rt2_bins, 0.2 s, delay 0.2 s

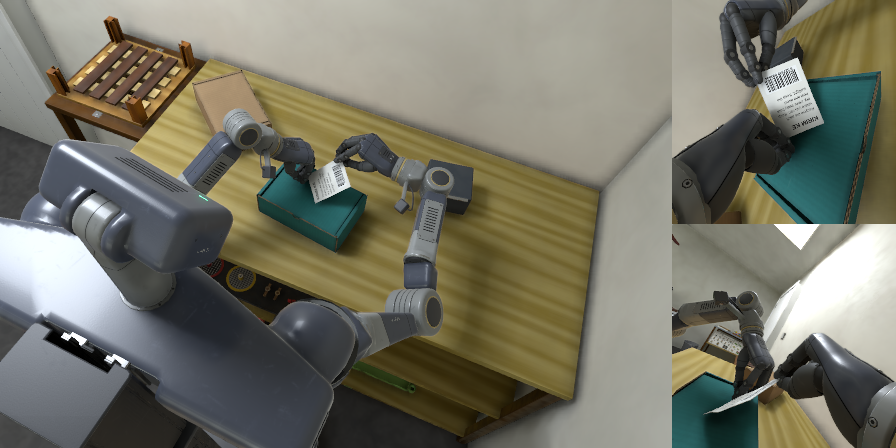R 577 -43 178, -4 82 -57, 11 57 82, 0, tips 12 41 124, 21 46 124, 5 48 125, -13 47 122, -27 49 109. L 544 42 88, 5 -4 -100, -69 72 -6, 0, tips 14 -45 123, 22 -49 125, 4 -49 124, -12 -51 122, -28 -53 110. Base. Camera -114 -290 1053, 50 17 -85, 42 -91 7

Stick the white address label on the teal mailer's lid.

0 128 128 132 128 128 128 255 129 129 128 128 128 128 128 128 128 128 128 128 128 128 128 123 142 138 129 129 130 255 128 128 128 128 128 128 128 128 128 128 128 128 128 128 128 128 128 128
